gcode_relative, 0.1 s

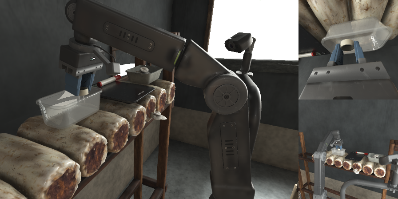R 403 42 184, 28 0 -96, 0 100 0, 33. Camera 33 425 342, 38 -86 -35, -91 -42 3

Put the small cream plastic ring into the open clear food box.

G91 G1 X-0.1 Y-0.1 Z-11.0 A-0.1 B0.5 C-0.1 S30.1
